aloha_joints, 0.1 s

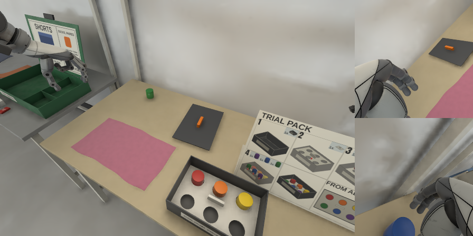R joints 68 80 -113 48 -91 48 -94, 538 -803 85, 0 0 -100, 0 -100 0, 67, tips 12 9 134, 26 92 135, 7 93 135, -11 43 71. L joints 107 88 -103 108 118 -44 -13, 632 348 366, 0 0 -100, -71 71 0, 68, tips 12 -9 134, 26 -93 136, 6 -93 136, -11 -43 72. Torso joints 804. Base. Head -1 44. Camera 138 -3 666, 72 -2 -69, -2 -100 0
[1.876, 1.528, -1.801, 1.887, 2.057, -0.774, -0.220, 0.66, 0.012, -0.009, 0.134, 0.026, -0.093, 0.136, 0.006, -0.093, 0.136, -0.011, -0.043, 0.072, 1.187, 1.398, -1.972, 0.844, -1.597, 0.831, -1.640, 0.65, 0.012, 0.009, 0.134, 0.026, 0.092, 0.135, 0.007, 0.093, 0.135, -0.011, 0.043, 0.071, 0.804, 0.000, 0.000, 0.000, -0.024, 0.764]

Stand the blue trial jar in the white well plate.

[1.876, 1.528, -1.801, 1.886, 2.057, -0.774, -0.220, 0.66, 0.011, -0.009, 0.134, 0.026, -0.093, 0.136, 0.006, -0.093, 0.136, -0.011, -0.043, 0.072, 1.162, 1.378, -1.968, 0.823, -1.588, 0.816, -1.638, 0.57, 0.013, 0.015, 0.134, 0.026, 0.087, 0.135, 0.007, 0.088, 0.135, -0.011, 0.043, 0.070, 0.803, 0.000, 0.000, 0.000, -0.024, 0.764]
